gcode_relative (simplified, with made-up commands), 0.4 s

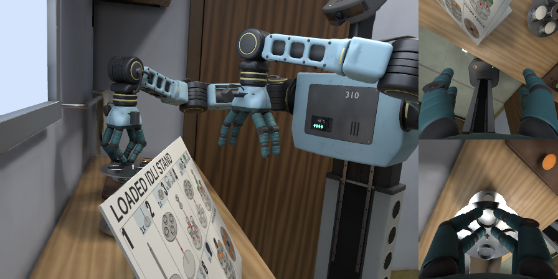R 570 -330 176, 0 0 -100, -99 -11 0, 16, tips 20 -16 129, 19 16 130, -19 12 128, -19 -12 129. L 408 -58 246, 0 0 -100, 0 -100 0, 112, tips 19 66 131, 19 -66 131, -19 -66 131, -19 66 131. Base. Camera 1002 455 386, -67 -72 -17, -74 67 7

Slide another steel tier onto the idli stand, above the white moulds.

T1 G91 G1 X-0.1 Y0.4 Z-56.6 A0.0 B0.0 C0.0 S1.0
